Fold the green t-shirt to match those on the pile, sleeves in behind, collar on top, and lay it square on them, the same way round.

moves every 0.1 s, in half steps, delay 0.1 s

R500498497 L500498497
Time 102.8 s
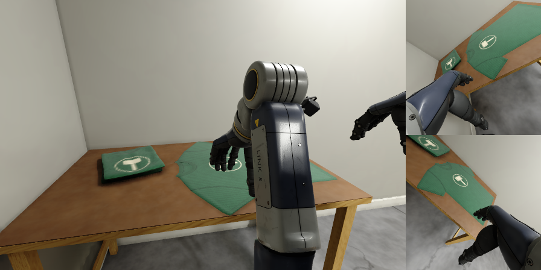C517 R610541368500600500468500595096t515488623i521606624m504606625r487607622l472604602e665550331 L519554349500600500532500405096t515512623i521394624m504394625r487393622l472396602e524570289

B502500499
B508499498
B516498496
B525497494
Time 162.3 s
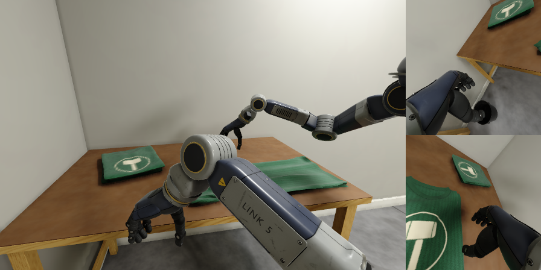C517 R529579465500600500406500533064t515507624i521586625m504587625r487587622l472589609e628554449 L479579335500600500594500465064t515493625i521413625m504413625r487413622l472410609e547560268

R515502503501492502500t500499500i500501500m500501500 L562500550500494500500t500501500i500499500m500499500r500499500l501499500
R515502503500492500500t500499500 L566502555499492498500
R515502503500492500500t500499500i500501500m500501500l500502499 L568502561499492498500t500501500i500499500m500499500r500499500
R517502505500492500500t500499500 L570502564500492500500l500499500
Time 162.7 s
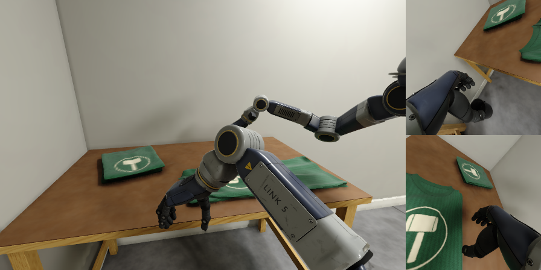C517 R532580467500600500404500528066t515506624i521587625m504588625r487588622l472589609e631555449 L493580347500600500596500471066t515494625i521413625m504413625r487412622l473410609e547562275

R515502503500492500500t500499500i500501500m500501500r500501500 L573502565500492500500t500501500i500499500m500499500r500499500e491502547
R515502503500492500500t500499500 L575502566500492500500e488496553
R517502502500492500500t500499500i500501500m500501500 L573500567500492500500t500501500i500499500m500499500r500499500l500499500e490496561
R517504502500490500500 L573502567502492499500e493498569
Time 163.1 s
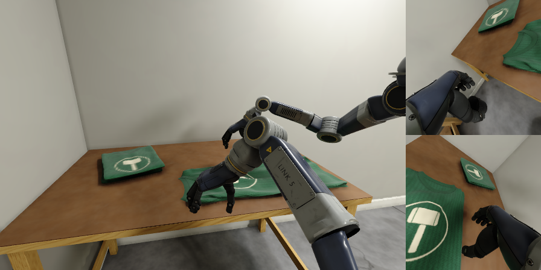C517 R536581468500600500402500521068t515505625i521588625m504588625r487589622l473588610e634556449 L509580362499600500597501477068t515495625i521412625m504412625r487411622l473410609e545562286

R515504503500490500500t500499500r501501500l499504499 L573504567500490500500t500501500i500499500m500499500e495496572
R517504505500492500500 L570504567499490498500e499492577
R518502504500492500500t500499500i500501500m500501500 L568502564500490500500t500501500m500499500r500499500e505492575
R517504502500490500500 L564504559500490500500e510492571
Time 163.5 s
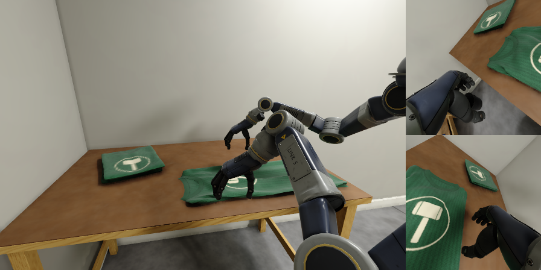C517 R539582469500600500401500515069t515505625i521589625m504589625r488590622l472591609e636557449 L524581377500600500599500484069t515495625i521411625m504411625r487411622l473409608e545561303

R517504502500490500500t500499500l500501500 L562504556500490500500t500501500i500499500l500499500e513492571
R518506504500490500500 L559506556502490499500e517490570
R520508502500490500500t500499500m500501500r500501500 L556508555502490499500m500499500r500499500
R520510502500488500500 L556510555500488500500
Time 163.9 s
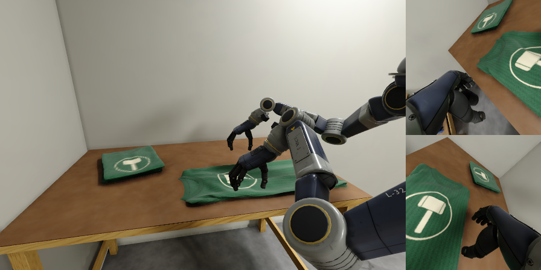C517 R543584470500600500400500507071t515504625i521590625m504590625r488590622l472591609e639558448 L537583390500600500600500492070t515496625i521410625m504410625r487410622l473408608e549559318

R520510502500486500500 L557514557500488500500
R522512506500486500500 L557518557500486500500
R522514503500488500500t500499500i500501500l500502499 L555518554500486500500t500501500
R521516501500488500500 L548518549502488499500
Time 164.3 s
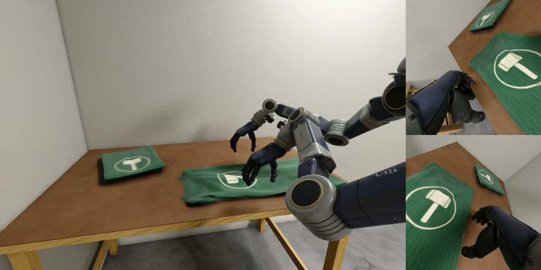C517 R547587472499600500400499497071t515504625i521590625m504590625r488591622l472591609e642559447 L550586403500600499600500502071t515496625i521410625m504410625r487409622l473409608e558557333

R518516501500488500500 L543520542503490500500e534484547
R516516500500490500500 L534518534501490502500
R512514499500492500500 L525516526500492500500
R509514498500494500500 L519516518502494499500
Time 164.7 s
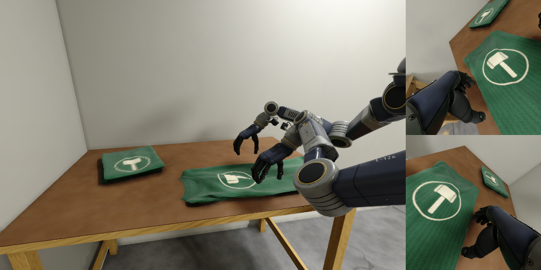C517 R551591472499600500401499488072t515503625i521590625m504590625r488591622l473589609e644561446 L558590412499600499599501511072t515497625i521410625m504410625r487409622l473409608e565554342

R509514498500496500500 L515516513503494500500
R506514498500496500500 L513516510501494502500
R506514498500496500500 L512514509500496500500
R506514498500496500500 L511514507500496500500
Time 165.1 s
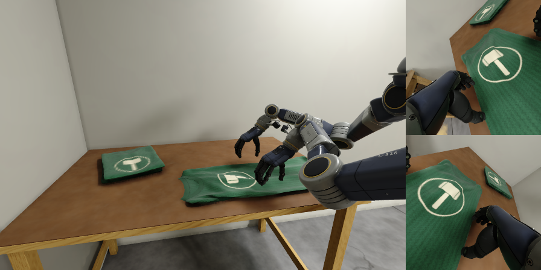C517 R552594472499600500401499485072t515503625i521590625m504590625r488591622l473589609e644562445 L561594416499600500599501515072t515497625i521410625m504410625r487409622l473409608e569554345

R506514498501496502500 L509514505501496502500
R503516498 L507514502
R503514498e504502499 L503514500498498501500
R502508496 L502508499
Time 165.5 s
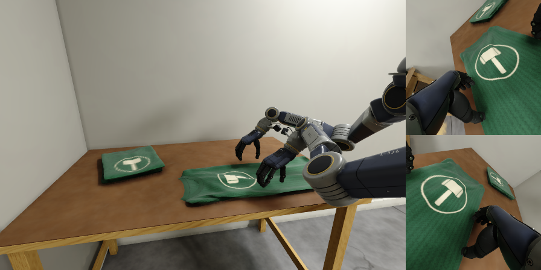C517 R553598472499600500402499483072t515503625i521590625m504590625r488591622l473589609e645563444 L563598417499600500599501517072t515497625i521410625m504410625r487409622l473409608e571554346

hold
hold
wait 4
R500496497 L502500496
hold
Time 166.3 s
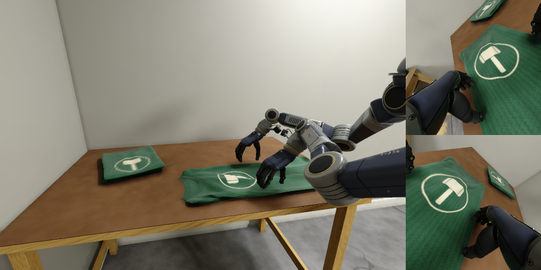C517 R553599472499600500402499483072t515503625i521590625m504590625r488591622l473589609e645563444 L563599417499600499598502518072t515497625i521410625m504410625r487409622l473409608e571554346

L499498496
R500498497
hold
R502504496 L502504496
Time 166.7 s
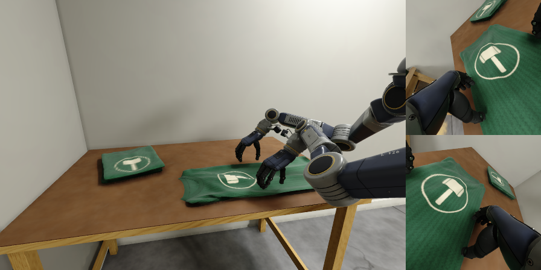C517 R553599472499600500402499483072t515503625i521590625m504590625r488591622l473589609e645563444 L563599417499600499598502518072t515497625i521410625m504410625r487409622l473409608e571554346

R501514494 L502514496
R502520493 L502520496501500502500
R502520493 L502520496
R502518496 L501518494
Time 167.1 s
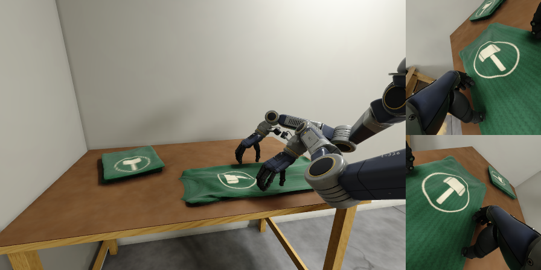C517 R553602471499600500402499483072t515503625i521590625m504590625r488591622l473589609e645565443 L563602417498600500598502518072t515497625i521410625m504410625r487409622l473409608e572556345

R502514496 L501516494
R502512496 L502514496
R500510497 L500510497
R500510497 L500508497
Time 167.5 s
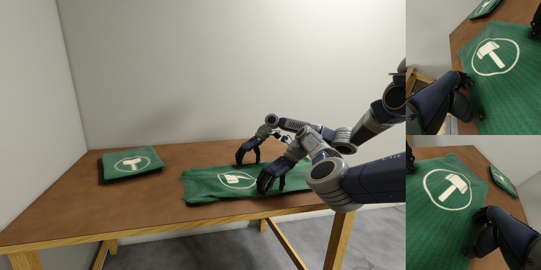C517 R553606471499600500402499483072t515503625i521590625m504590625r488591622l473589609e645566442 L563606416498600500598502518072t515497625i521410625m504410625r487409622l473409608e573557345

R500508497 L500508497
R500506497 L502508499
R500506497 L502508499
R502508499t500501500 Li500499500
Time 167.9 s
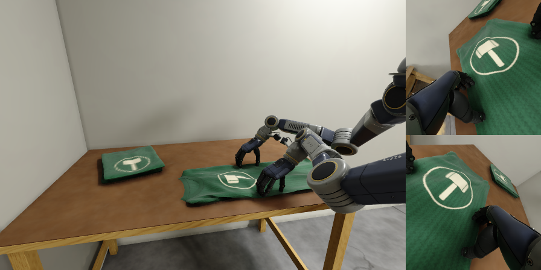C517 R553607471498600500402498483073t515502624i521590625m504590625r488591622l473589609e645567441 L563607416498600500598502518072t515497625i521410625m504410625r487409622l473409608e573557345

hold
hold
Ri500499500r500494500l499497500 Lt501500500i500501500r500506500l500504501
Rt501514500i499492500m500496500l499497500 Lt501487500i500507500m500504500
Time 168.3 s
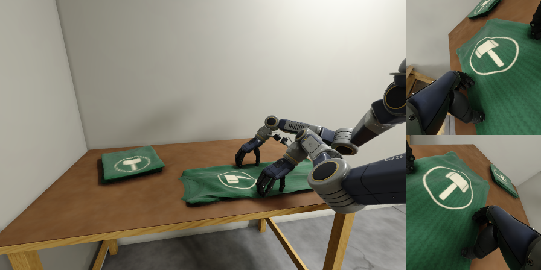C517 R553607471498600500402498483073t515502624i521590625m504590625r488590622l473588609e645567441 L563607417498600500598502518072t514497625i521410625m504409625r487410622l473410609e573557345

Rt501527499i499486500m500493500l499498500 Lt502474498i500514500m500507499
Rt502536495i499481499m500489499r500497500l499501499 Lt503465495i500519499m500510499l499500499
Rt502532493i500482498m500487499r500494500l499498498 Lt503468493i499519498m500512499r500506500l499503499
Rt502519495i500485498m500487499r500488500l499492498 Lt501483495i500515498m500513499r500512500l499508498
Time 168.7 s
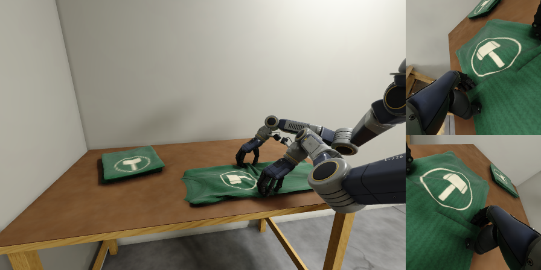C517 R553607471498600500402498483027t516534621i520573625m504579624r488583622l473583611e645567441 L563607417498600500598502518027t517465621i521426625m504420624r487416622l473417611e573557345

Rt500502500i500491499m500490500r500486500l500488498 Lt499498500i500509499m500510500r500514500l499511498
R505504496t499495503i500496500m500493501r500488500l500490499 L503504495t499506503i500504500m500507500r500512500l500510499
Rt499493503r500491500l500493500 Lt499508504m500504501r500509500l500508500
Rt499494502m500497501r500494500l500495500 Lt499507503i500501501r500506500l500506500
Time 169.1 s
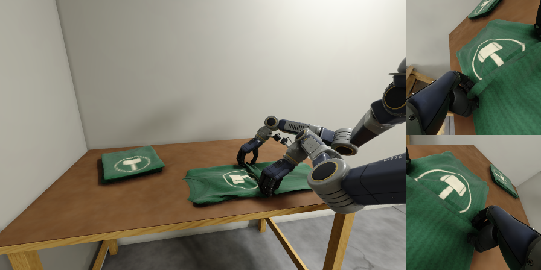C517 R553607471498600500402498483019t516534622i520566624m504570624r488567622l472569609e645567441 L563607417497600500598503518017t516465622i521433624m504431624r487432622l472430609e573557345

Rt499495501i500500501m500499500r500498500l500498500 Lt499506502i500499501m500501501r500502500l500502500
Rt499490501i501506501m500503500r499505500l500505501 Lt499510501i500495501m500496500r500495500l500495500
Rt499485502i501511501m500508501r499512500l500511500 Lt499515501i500490500m500492500r500489500l500489500
Rt499485502i500512501m500509501r500513500l500512500 Lt500516501i500488500m500491500r501489500l500488500
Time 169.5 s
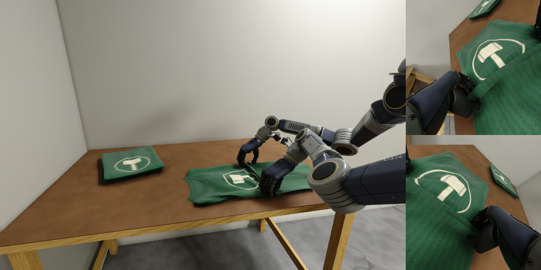C517 R553607471498600500402498483029t515527623i521570625m504572624r487570622l472573610e645567441 L563607417497600500598503518029t515474623i521431625m504428625r487429622l472427609e573557345

Rt500486501i500511500m500508501l500508499 Lt500514501i500489501m500492501r500492500l500491500
Rt500488501i500508500m500506501 Lt500511501i500492501m500495500r500496500l500496500
Rt500490501 Lt500509501i500494501m500497500
Rt500492500l500501500
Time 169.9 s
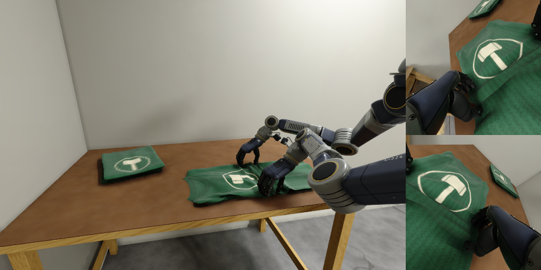C517 R553607471498600500402498483050t515515624i521580625m504580625r488579622l472581609e645567441 L563607416498600500598502518051t515486624i521421625m504419625r487421622l472419609e573557345

Rt500503500i500496500m500496500r500496500l500497500 Lt500496500i500504500m500504500r500503500l500504500
Rt500505500m500495500 Lt500494500
Ri500495500 Li500505500m500505500r500503500
Rt501506500m500499500r500496499l500496500 Lt501493500m500501500r500504500l500503500
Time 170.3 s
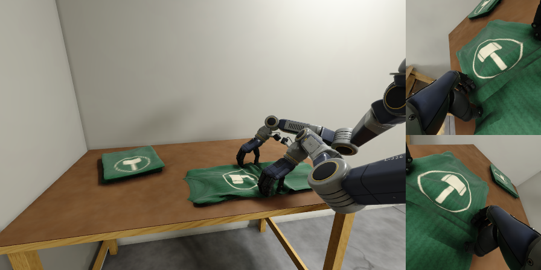C517 R553607471498600500402498483045t515516624i521577625m504576625r488575622l472578609e645567441 L563607417498600500598502518046t514484625i521423625m504423625r487424622l472423609e573557345

Rt502519497i500491499m500496499l500496500 Lt502481496i500510498m500505499r500504500l500504500
Rt503530492i500486497m500492498r500496500l500496500 Lt503470492i500516497m500508498r500504500
Rt503531490i500484496m500490498r500496500l500496500 Lt503470490i500517496m500510498r500504500l500504500
Rt502521493i500487497m500490499r500494500l500494500 Lt502480493i500514497m500509498r500506500l500505500
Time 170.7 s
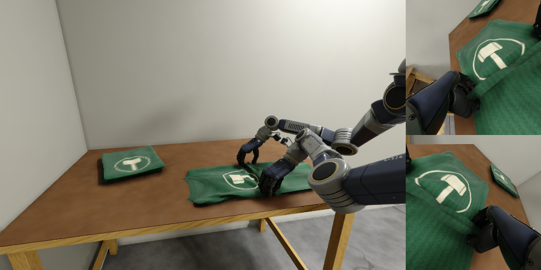C517 R553607471498600500402498483012t517541619i521566623m504569623r488571622l472573609e645567441 L563607417498600500598502518009t517458619i521436623m504431623r487429622l472427609e573557345

Rt500507499i500492499m500494500r500494500l500494500 Lt500494499i500508499m500506500r500507500l500507500
Rt501510496i499489498m500493499r500494500l501494500 Lt500492498i499510498m500506500r500506500l501506500
Rt501510497m500493499r500495500l501495500 Lt500493498r500505500l501505500
Rt501514494i499487496m501492498r500496500l500496500 Lt501487494i499513496m501507498r500505500l500505500
